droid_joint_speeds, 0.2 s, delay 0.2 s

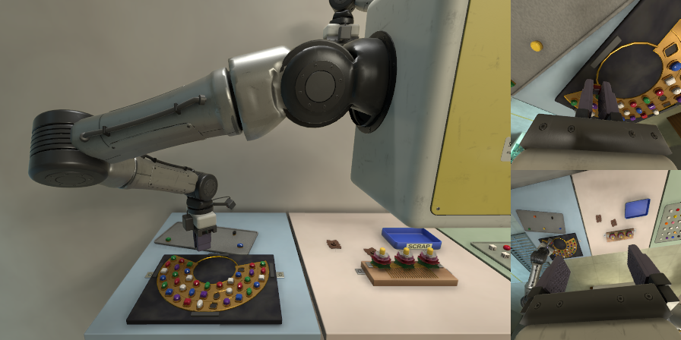R joints 124 4 -99 67 124 -97 63, 525 46 569, 0 0 -100, 0 -100 0, 94. L joints 6 77 -39 114 63 -67 -25, 333 450 65, 0 0 -100, -86 -50 0, 13. Torso joints 420. Camera -340 317 456, 97 -2 -25, -2 -100 1

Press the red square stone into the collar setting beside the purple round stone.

[0.00, 0.00, 0.00, 0.00, 0.00, 0.00, 0.00, 0.00, -0.39, 0.38, -0.27, 0.49, -0.48, 0.46, -0.07, 1.00, 0.000]
